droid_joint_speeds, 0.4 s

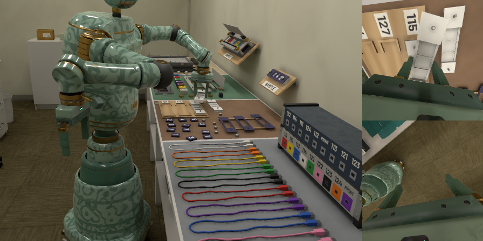R joints 88 19 90 120 55 122 -1, 159 -579 159, 0 0 -100, 0 -100 0, 110. L joints 101 66 -112 115 109 -88 -15, 416 331 76, -4 1 -100, 100 0 -4, 48. Torso joints 303. Base. Camera 597 -1390 557, -15 93 -34, 98 17 3

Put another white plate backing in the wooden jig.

[0.01, 0.00, 0.00, 0.01, 0.00, 0.00, -0.01, 0.00, 0.00, 0.01, 0.00, 0.00, 0.00, 0.00, -0.01, 0.65, 0.000, 0.024, -0.251, 0.396]
